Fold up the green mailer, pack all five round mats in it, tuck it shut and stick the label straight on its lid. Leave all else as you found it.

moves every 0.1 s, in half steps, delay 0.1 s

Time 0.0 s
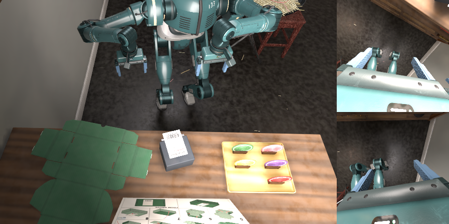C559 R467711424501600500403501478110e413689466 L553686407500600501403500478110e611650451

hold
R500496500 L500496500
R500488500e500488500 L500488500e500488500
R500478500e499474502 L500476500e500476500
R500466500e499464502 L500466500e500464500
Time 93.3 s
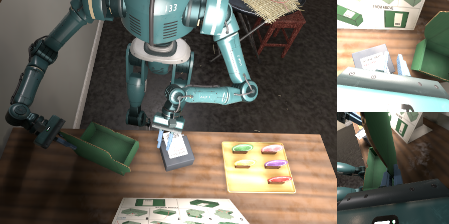C559 R427701325578556473467500406007e382674415 L510708330486577438402500522024e587682383

R447500519500506500500 B497509519
R452500517500506500500 B498508518
R460498515500506500500 B499507516
R465500513501506498500 B499506514
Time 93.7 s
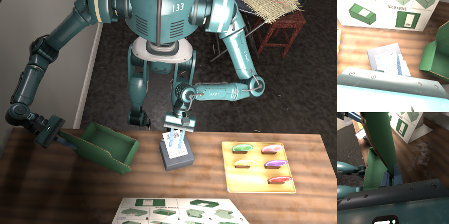C559 R426701325578556473467500405007e383673415 L520708331489577437401500517024e594682389

R471500511 B499505511
R479500508500502500500 B499504508
R485500504500502500500 B499503505
R493500501500502500500
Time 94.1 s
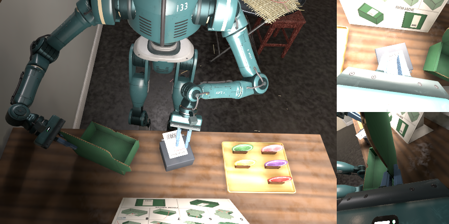C559 R427701325578556473468500405007e384672415 L524708332491577437401500515024e598682392

hold
hold
hold
hold
L523484498502514490500
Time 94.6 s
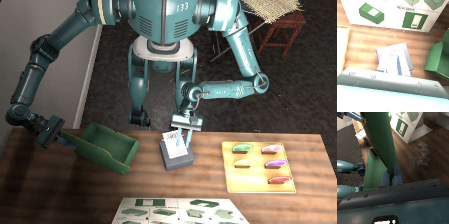C559 R426701325578556473467500406007e384672415 L524708332491577437401500515024e598682392

L545468492504526482500
L555460490505532480500
L556464493506532478500
R510500498500498500500 L559470497504532478500
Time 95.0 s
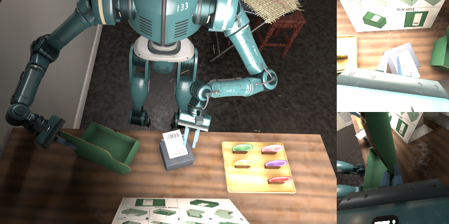C559 R427701325578556473467500405007e384672415 L535701330489581442408513536024e608673392

R519500498500494500500 L561476502504532478500
R526500497500492500500 L565484506506532478500
R526498497500492500500 L564492510506530478500
R524498496500494500500 L565498513506530478500
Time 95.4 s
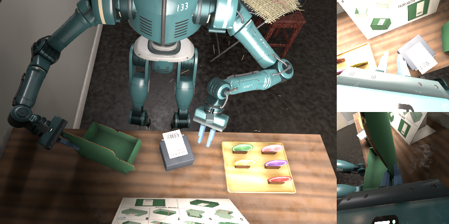C559 R431701324579556477472500404007e386673412 L547697331489584447420524555024e619663397

R523500498500494500500 L563502516506532478500
R525500498500494500500 L564506519504532478500
R523500498500492500500 L563508521504532478500
R526500497500492500500 L563508521506532478500
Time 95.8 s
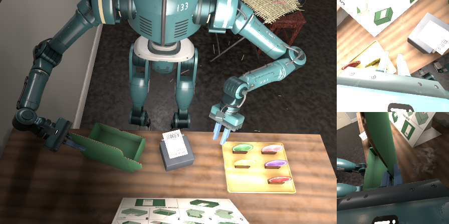C559 R436701324580557480476500403007e388674410 L561698334491587452440534573024e627655406

R526500497500494500500 L564508519506532478500
R525500498500494500500 L564508519506532478500
R525500498500492500500 L563508521504532478500
R523500498498492499500 L564508519504532478500
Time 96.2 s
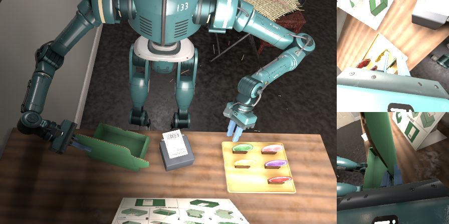C559 R442701323581557485482500402007e391675406 L576700339495591458469539587024e633647415

R521500497500494500500 L564508519506530478500
R514500498 L563508521507530477500
L560508519506530478500
L537504511502520486500
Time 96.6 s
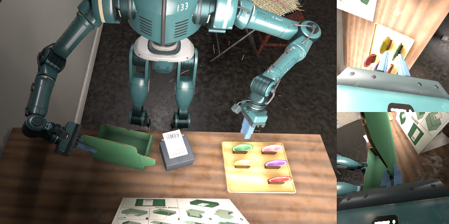C559 R445701323581557488485500401007e392675405 L588701343500592462493538592024e636641423

R500500500 L514502504
L500500500500500500500
hold
hold
